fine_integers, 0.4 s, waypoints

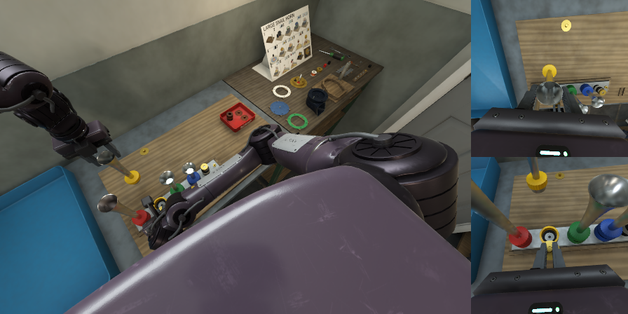R 380 99 112, 64 9 -76, 14 -99 0, 10. L 554 145 278, 0 -1 -100, -2 -100 1, 49. Camera 113 -35 752, 41 -28 -87, -55 -83 0
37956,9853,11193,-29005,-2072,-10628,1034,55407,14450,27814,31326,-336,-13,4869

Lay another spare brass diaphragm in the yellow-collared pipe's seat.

40198,10253,9858,-28397,-2006,-11969,48,55374,14412,27875,31338,-333,-10,3925
